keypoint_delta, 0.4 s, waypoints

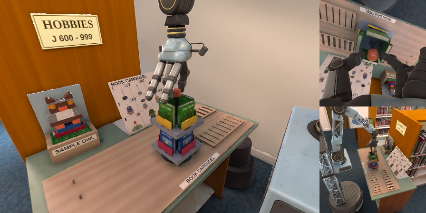R 52 198 546, 0 100 0, -57 0 -82, 43, tips 0 -35 176, 30 124 157, 0 31 178, -30 122 159. Camera 499, -2 43 90, 100 5 0

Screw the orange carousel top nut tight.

R502500500458500516541500484t500500500i500500500m500500500r500504497
